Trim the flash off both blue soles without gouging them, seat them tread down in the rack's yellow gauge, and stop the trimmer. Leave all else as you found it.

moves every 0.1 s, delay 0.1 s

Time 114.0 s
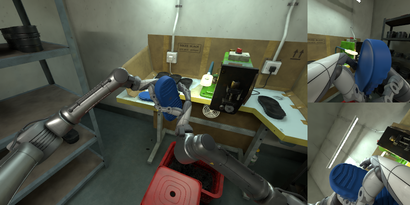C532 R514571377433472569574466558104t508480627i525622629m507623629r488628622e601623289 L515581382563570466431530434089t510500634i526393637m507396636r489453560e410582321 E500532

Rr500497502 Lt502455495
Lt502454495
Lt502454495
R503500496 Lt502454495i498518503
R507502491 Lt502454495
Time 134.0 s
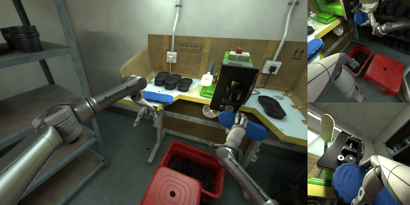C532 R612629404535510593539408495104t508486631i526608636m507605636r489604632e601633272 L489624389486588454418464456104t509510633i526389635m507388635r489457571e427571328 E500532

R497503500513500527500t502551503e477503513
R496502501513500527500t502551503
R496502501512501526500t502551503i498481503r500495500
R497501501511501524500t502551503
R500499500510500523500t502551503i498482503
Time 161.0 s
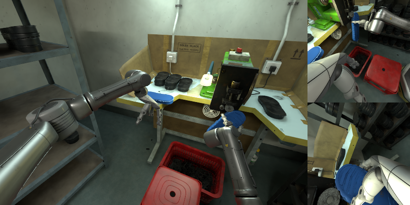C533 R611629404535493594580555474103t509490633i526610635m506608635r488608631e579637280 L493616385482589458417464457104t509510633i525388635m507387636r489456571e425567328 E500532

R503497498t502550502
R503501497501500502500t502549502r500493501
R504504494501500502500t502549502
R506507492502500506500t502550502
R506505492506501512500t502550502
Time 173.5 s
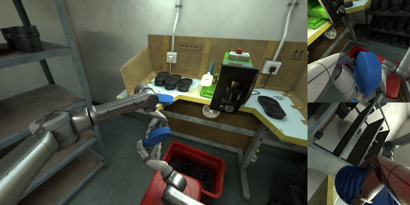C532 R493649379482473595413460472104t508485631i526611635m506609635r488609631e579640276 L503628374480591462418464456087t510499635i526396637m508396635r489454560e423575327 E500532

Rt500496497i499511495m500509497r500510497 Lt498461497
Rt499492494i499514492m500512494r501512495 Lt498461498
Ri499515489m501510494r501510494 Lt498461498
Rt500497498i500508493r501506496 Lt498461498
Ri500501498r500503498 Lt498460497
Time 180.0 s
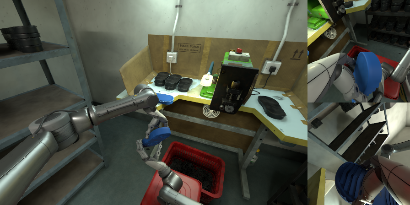C532 R493648380490455589412462471104t508486631i525616634m507610635r489611631e571639280 L503628374481591462418464456087t510499635i527396637m509396636r489453560e423575327 E500532

Rt500509502i500495502m500496501 Lt493461497
Rt500527504i499486504m500491501r500497500 Lt493461497
Rt501544505i499477505m500488501r500496501 Lt493461497
Rt502548502i499473504m500485500r500494501 Lt493461497
R500499500501499499500t501547501i498474504m500484500r500493501 Lt493461497
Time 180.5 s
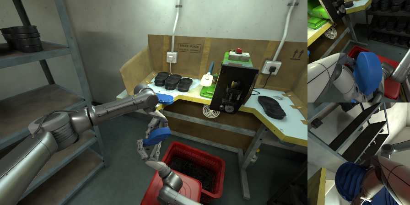C532 R493648381491455589412462472104t509489633i525613635m507609635r489608631e570639280 L503628374481591463418464455087t510499635i527396637m508396636r489453560e423575327 E500532

Rt501547501i498476504 Lt493461497
Rt501547502 Lt493461497
Rt501547502 L500499499499500501500t493461497
Rt501547501 Lt493461497i499512502
Rt501547502 Lt493461497
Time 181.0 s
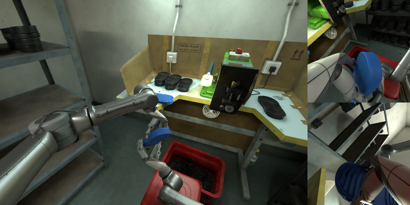C532 R493648381490455589412462471104t509489632i525610635m507608635r489607632e571639280 L503628374481591463418464455087t510499635i527396637m508396636r489453560e423575327 E500532

Rt501547502i499477504 Lt493461497
Rt501547502 Lt494473500i499508502m499519500
Rt501547502 Lt498492501i500502501m500506501
Rt501547502 Lt500501500i500501500m500499500
Rt501547501 Li500502501
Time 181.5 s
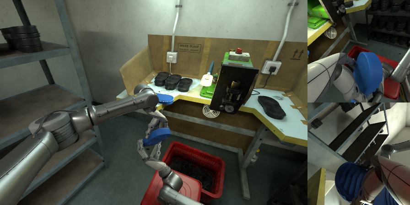C532 R493648381490455589412462471104t509489632i525611635m507608635r489607632e570639280 L503628374481591462418464455090t510500634i527392636m508396636r489453560e423575327 E500532

Rt501547501 L499498498m500499500
Rt501547502 Lt500498501i500501500m500499500
Rt501547502 Lt500501501m500497500
Rt501547502 Lt499506499i499498500m500493500r500502504
Rt501547502i498478504 Lt499507498i498496499m499492499r500501505
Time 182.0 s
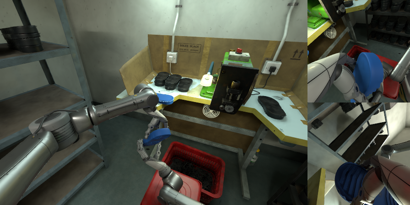C532 R493648381490455588412463471104t509489632i526611635m507608635r489607632e571639281 L502628374480590462418463456094t510503635i528393636m508393636r489453560e424575327 E500532

R500498499t501547502 Lt499507498i497496499m499496500r500501506
Rt501547502r500493501 Lt499504499i498497499r500501506
Rt501547502 Lt500501500i499497499
Rt501547502 L500498500i500499500m500501500r500502504
Rt501547502 L500494505
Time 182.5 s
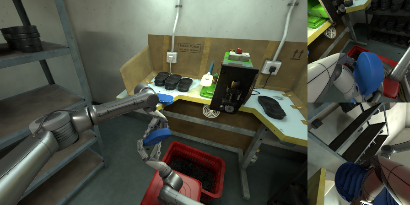C532 R493648381490454588412463471104t509489632i526611635m507608635r489607632e571639281 L502628374480590462418463456104t509511633i525387635m507387636r489455569e424575327 E500532

R500498499500500501500t501547502 L499488511t500499500
R501497499499500501500t501547502i497478504 L498479521r500500501
R505493501497500504500t501547502 L498473528
R516483505491499512500t501547502 L499473527500500499500
R527473508485498520500t501547502 L500478521
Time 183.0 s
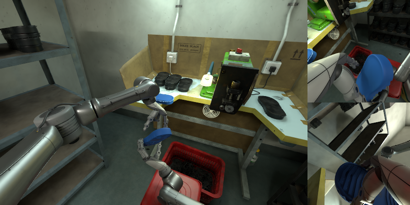C532 R494647381491456589413460471104t509489632i525611635m507608635r489607632e571639280 L502621382480590461418463456104t509510633i525387635m507388636r489457571e429569329 E500532

R535469509484498525500t501547502e522503488 L499483516500500499500
R539470508486499527500t501547502e517503489 L500486513
R542473508488500528500t501547502 L499489513
R546477507490501530500t501547502 L499491512500500500500
R548480506493502530500t500547502 L499492510
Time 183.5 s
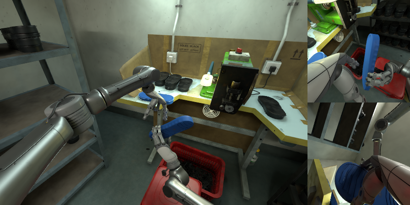C532 R512634386502479598440421485104t509489632i525611635m507608635r489607632e580641273 L502612392482590461418464456104t509510633i525387635m507388636r489457571e439562331 E500532

R550483506495504531500t500547502e501504490 L499493508500500499500
R551486505497505531500t500547502 L497494507500500499500
R552487505498505531500t500547502 L497496505
R553490503499506531500t500547502 L497497504500500500500
R554492502501507531500t500547502e493503495 L497497503
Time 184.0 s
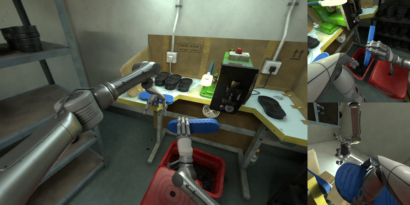C532 R539627390514494599491401495104t509489632i525611635m506608635r489607632e582644266 L501610397483590460417465456104t509510633i525387635m507388636r489457571e446559331 E500532

R554494502502507531500t500547502e493502498 L497498502
R553495502503507530500t500547502e492502500 L497499502500500500500
R552496501505507530500t500547502e490502501 L496500501
R551498500506507530500t500547502e490501503 L496500499
R549498500506507531500t500547502i499478504e490501504 L496501497
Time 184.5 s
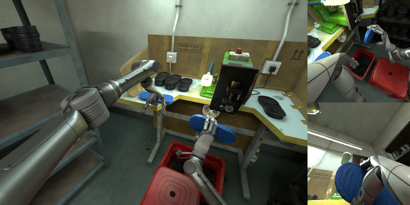C532 R567624391525501597544411490104t509489632i525611635m506608635r489607632e579645264 L499610399483590459417464457104t509510633i525387635m507388636r489457571e451557331 E500532

R547499499506507530500t500547502e490500506 L495501497
R546499499508507530500t499547502e501496510 L495501496
R544500498509506530500t499547502r501493501e507494512 L495501495
R542500498509506529500t499547502e503495511 L496502494
R539500498510505529500t499547501i498479504e497497509 L496503493
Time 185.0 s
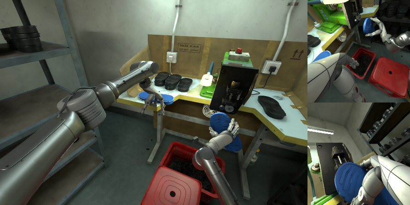C532 R592625391533505594582450474104t509489632i525611635m506608635r489607632e578644266 L498611399482590460417464456104t509510633i525387635m507388636r489457571e447558331 E500532

R537500498511505529500t499547501 L495502493
R534499497512504529500t499547501e498497509 L495502493501500500500
R530499497513504528500t499547501e506495509 L496502492
R528499497514503527500t499547501e510494508 L496503490
R524498497514502527500t499547501e505496506 L497502489500500500500
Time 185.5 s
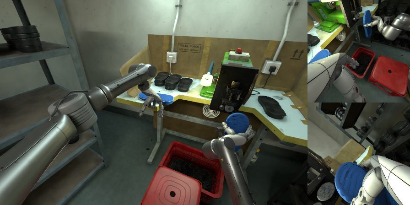C532 R611625391537504593593504462104t509489632i525611635m507608635r489607632e578643269 L496613396482590461417464456104t509510633i525387635m507388636r489457571e439561331 E500532

R520497496516502527500t499547501e499498505 L496502489
R516496496517502526500t499547501 L496501489500500501500
R512497497518501525500t499547501 L496501488
R507496497520500524500t499547501e503500499 L497502486501500501500
R504493498520499522500t499547501e509499498 L496502486
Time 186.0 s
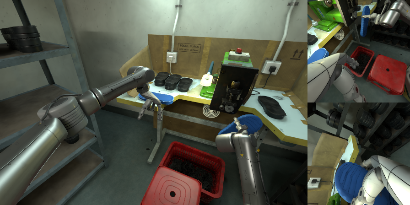C532 R622625389540495591577556469104t509489632i525612635m507608635r489607632e578643270 L495614391481590461418464456104t509510633i525387635m507388636r489457571e432564330 E500532

R503489506517499517500t499547501e506496506 L496500485
R502487514512499511500t499547501e501493514 L497500485500500500500
R503488516506500505500t498547501 L498500488
R503490513502500502500t498547501 L498499492
R502494507t498547501
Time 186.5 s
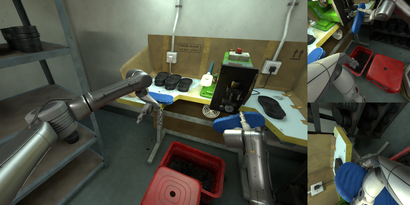C532 R624620394542483589558580488104t509489632i525612635m507608635r489607632e581641274 L494615384480590462418464456104t509510633i525387635m507388636r489457571e424567329 E500532

Rt498547501
Rt498547501
Rt498547501
Rt498547501
Rt498547501
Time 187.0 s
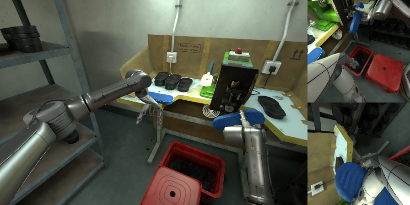C532 R624619396542483589558581488104t509489632i525612635m507608635r489607632e581640276 L493615384480590462418463456104t509510633i525387635m507388636r489457571e423567328 E500532

R499498499t498547501
Rt498547501
Rt498547501
Rt498547501
Rt498547501
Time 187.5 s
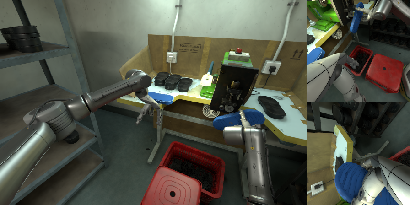C532 R624619396542483589558581488104t509489632i525612635m507608635r489607632e581640276 L493615384480590462418463456104t509510633i525387635m507388636r489457571e423567328 E500532

Rt498547501
Rt498547501
Rt498547501i498479504
Rt498547501
Rt498547501
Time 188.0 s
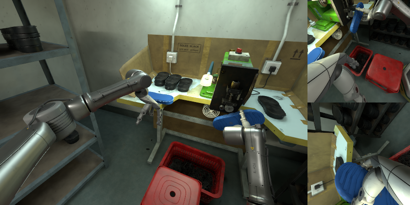C532 R624619396542483589558581488104t509489632i525612635m507608635r489607632e581640276 L493615384480590462418463456104t509510633i525387635m507388636r489457571e423567328 E500532

Rt498547501
Rt498547501
Rt498547501
Rt498547501
Rt497547501
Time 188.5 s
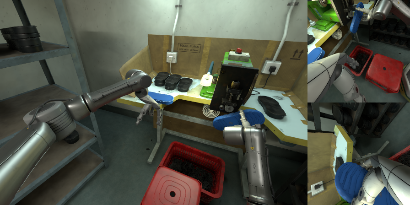C532 R624619396542483589558581488104t509489632i525612635m507608635r489607632e581640276 L493615384480590462418463456104t509510633i525387635m507388636r489457571e423567328 E500532

Rt497547501
R498497499t497547501
R495494500501501500500t497547501
R492491501501502500500t497547501
R491490502501502501500t497547501i499480504
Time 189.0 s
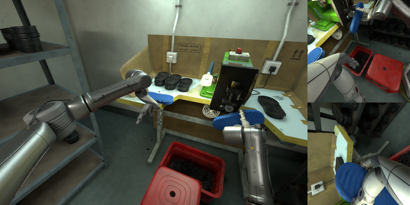C532 R624618396543483589558581488104t509489632i525612635m507608635r489607632e580640276 L493615384480590462418463456104t509510633i525387635m507388636r489457571e423567328 E500532

R493490501501501500500t497547501
R499490498500501499500t497547501
R504486495500500498500t497546501m500483500r500491501
R507483493500500498500t497546501i497479504
R507482492500500498500t497545501
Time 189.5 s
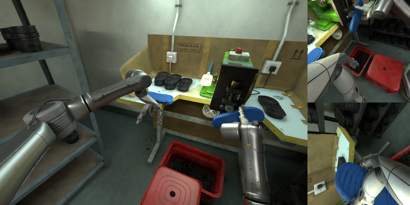C533 R622614395544483588559579486104t509490632i527612635m507609635r490608631e579639277 L493615383480590462418463456104t509510633i525387635m507388636r489457571e423567328 E500532

R506481493499500497500t497545501
R506481494499500496500t497545501
R505481495499500496500t497545501
R504482495499501497500t497545501
R503483495499501497500t497545501
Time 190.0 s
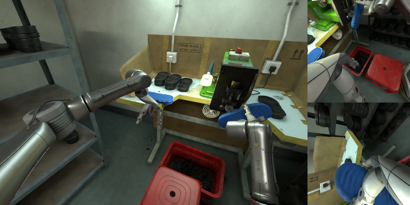C532 R626607392543483589566573483104t509490632i527612635m507609635r490608631e584638277 L493615384480590462418463456104t509510633i525387635m507388636r489457571e423567328 E500532

R503484495500500498500t497545501
R503485495501500499500t498545501i496480504
R504486495t498545501
R505488495t498545501r500490502
R505489495502499503500t498545501
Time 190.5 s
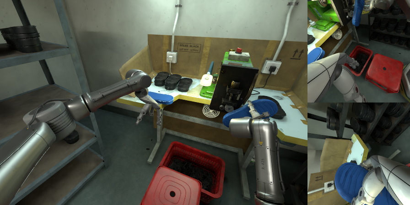C532 R629601390542483589570568480104t509490632i527612635m507609635r490608631e587637278 L493615384480590462418463456104t509510633i525387635m507388636r489457571e422567328 E500532

R504491495503499503500t498545501
R505494495503500504500t498545501r500491502
R508500495t498545501
R509505495t498545501
R508507495t498545501r500492501
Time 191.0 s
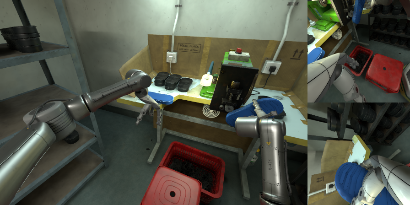C532 R632598388542482589569570481104t509490632i526612635m507609635r489608632e589636277 L493615384480590462418463456104t509510633i525387635m507388636r489457571e423567328 E500532

R506506495t498545501r500493501
R503503497t498545501
Rt498545501
Rt498545501
Rt498545501
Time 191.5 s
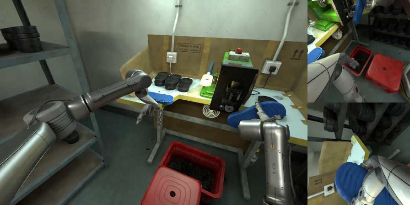C532 R635601387543482589568571482104t509490632i525612635m507609635r489608632e590637275 L493615384480590462418463456104t509510633i525387635m507388636r489457571e423567328 E500532

Rt498545501
Rt497545501
Rt497545501
Rt497545501i498480504
Rt497545501
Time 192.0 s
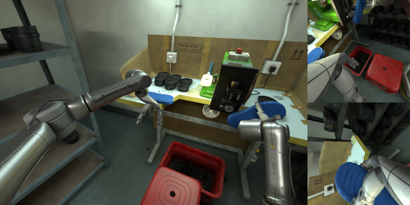C532 R635601387543482589568572482104t509490632i525612635m507609635r489608632e590637275 L493615384480590462418463456104t509510633i525387635m507388636r489457571e423567328 E500532

Rt497545501
Rt497545501
Rt497545501
Rt497545501
Rt497545501
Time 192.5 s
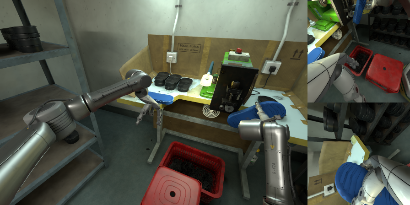C532 R635601387543482589568571482104t509490632i525612635m507609635r489608632e590637275 L493615384480590462418463456104t509510633i525387635m507388636r489457571e423567328 E500532

Rt497545501
Rt497545501
Rt497545501r501493501
Rt497545501
R499498498t496545501
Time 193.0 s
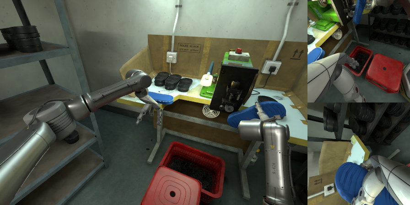C532 R635601387543482589568571482104t509490632i525612635m507609635r489608632e590637275 L493615384480590462418463456104t509510633i525387635m507388636r489457571e423567328 E500532

R497500494t496545501 L500499499
R495502488t496545501 L501499501500499500500
R490505481499500497500t496545501 L502499503500498500500
R485505477497501494500t496545501 L503500505499498500500
R478500486493504486500t496545501e494506492 L503500506499497499500
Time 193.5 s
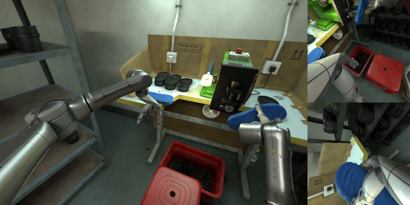C532 R633603383542482589569570482104t509490632i525612635m507609635r489608632e589639270 L494615385481590461419463455104t509510633i525387635m507388636r489457571e424567329 E500532

R472493500489506479500t496545501i499481504m500483501 L504499507499497499500
R469489509486507474500t496545501 L503499507499498499500
R468490511486506473500t496545501 L503499507499498499500
R467492510487505473500t496545501 L502499506499498499500
R466493509488504473500t496545501 L502498506499498500500
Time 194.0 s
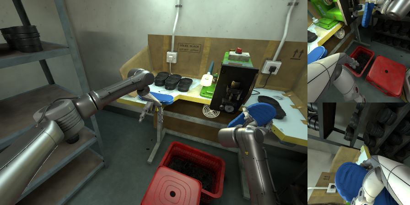C532 R620601382544484588586536464104t509490632i525612635m507609636r489608632e586640271 L496615388484589458420463452104t509510633i525387635m507388636r489457571e430566330 E500532

R464495509488504473500t496545501 L501498506500498500500
R463498508488503472500t496545501e500496507 L501498506500498500500
R462501507489502472500t496545501e502497505 L501498506500498499500
R462502506489502472500t496545501e502497504 L501498505
R460505506490501472500t496545501e501498503 L500498505500499500500
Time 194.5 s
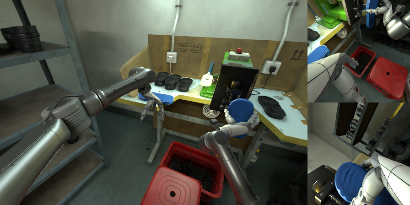C532 R602600387541482589588482456104t509490632i525612635m507609636r489608632e585639274 L498615392486589456422463450104t509510633i525387635m507388636r489457571e435565330 E500532

R458506505490500471500t496545501e502498503 L500497505499499500500
R457510504491500471500t496545501e503499502 L500497504
R456511503492500471500t496545501e503499502 L500497504
R455514502493499471500t496545501e502498502 L500498503
R454515501493499471500t496545501e502498501 L500498502
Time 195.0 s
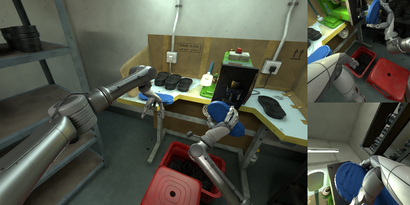C532 R580604389533479592565434461104t509490632i525612635m507609636r489608632e586639275 L498614395487588455422462450104t509510633i525387635m507388636r489457571e440562331 E500532

R453518500494498470500t496545501e502498502 L499498501
R452519499495498470500t496545501e502498503 L500498500
R452521497496499469500t496545501e501497504 L500498499500501500500
R452522497496499469500t496545501e500497505 L500498498
R452524496497499469500t496545501e498497506 L500498497501501500500
